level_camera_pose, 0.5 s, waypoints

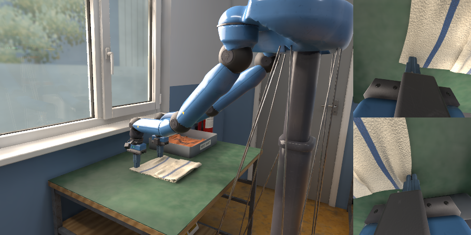R -89 528 1458, 0 100 0, -84 0 55, 3. L -202 518 1265, 0 100 -1, 84 0 -55, 0. Base. Camera 546, 0 20 98, 100 -2 0
R478632615500600500416500555003 L450630566500600499584500445000 B500500500

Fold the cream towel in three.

R478633614500600500416500555000 L450630566500600499584500445036
